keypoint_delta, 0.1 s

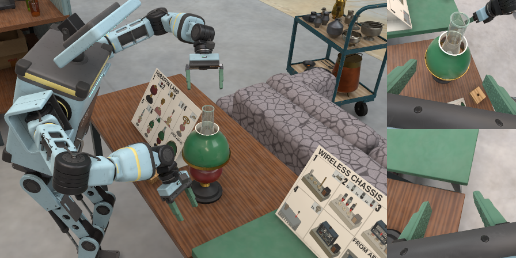R -6 1072 1006, 42 85 -31, -59 -1 -81, 70. L 56 838 1418, 5 69 -72, -100 0 -7, 110. Base. Camera 1257, 1 59 81, 100 -1 0

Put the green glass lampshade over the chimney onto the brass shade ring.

done
